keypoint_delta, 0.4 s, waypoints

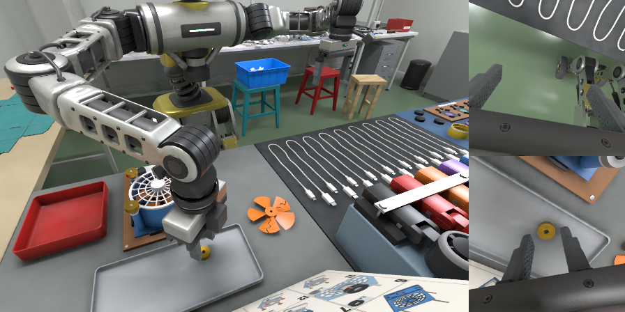R -58 382 238, -1 100 1, 43 0 90, 36. L 319 251 763, 0 100 0, -88 0 -47, 110. Base. Camera 1223, 0 60 80, 100 0 0

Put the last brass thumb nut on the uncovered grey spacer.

R499525499501500500501500500 L500500500 B500500500
